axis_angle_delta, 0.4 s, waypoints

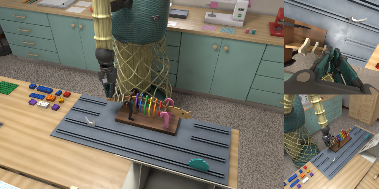R 505 -429 143, 2 1 -100, -71 -70 -2, 6. Base. Camera 1407 -691 935, -68 33 -66, 45 89 -1

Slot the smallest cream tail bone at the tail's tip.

position: 0.0 0.1 -0.9; rotation: -0.42 0.91 0.00 0.6; gripper: 0.0
base: 0.0 0.0 0.0
